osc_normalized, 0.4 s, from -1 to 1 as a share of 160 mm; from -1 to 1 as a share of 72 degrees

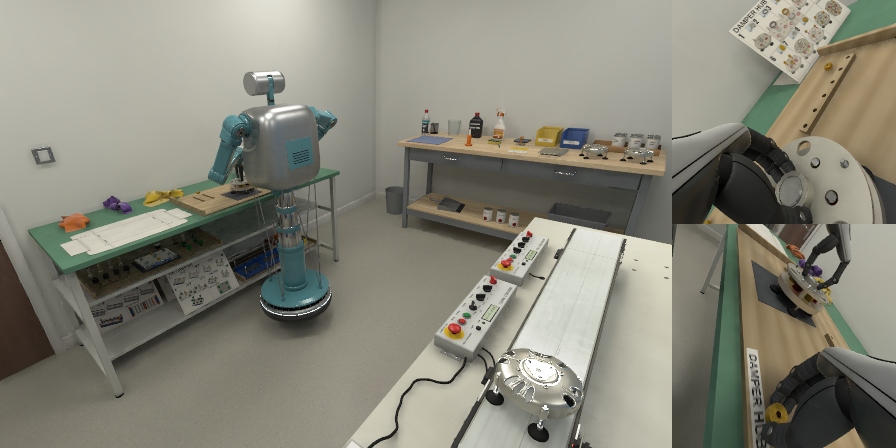R 298 -294 27, 0 0 -100, 64 77 0, 18, tips 16 29 124, 24 62 125, 6 63 125. L 431 8 104, 0 0 -100, -93 36 0, 37, tips 17 -20 124, 24 -72 125, 7 -72 125. Base. Camera -1534 1245 739, 62 -67 -41, -75 -66 -4

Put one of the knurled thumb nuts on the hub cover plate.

[0.033, 0.044, 0.221, -0.001, -0.003, 0.044, 0.93, 0.000, 0.000, 0.000, 0.000, 0.000, 0.000, 0.000, 0.000, 0.000, -0.002, -0.002, -0.004, 0.000, 0.000, 0.000, 0.18, 0.002, 0.113, 0.020, 0.008, -0.070, 0.012, 0.002, -0.053, 0.011, 0.000, 0.000, 0.000]
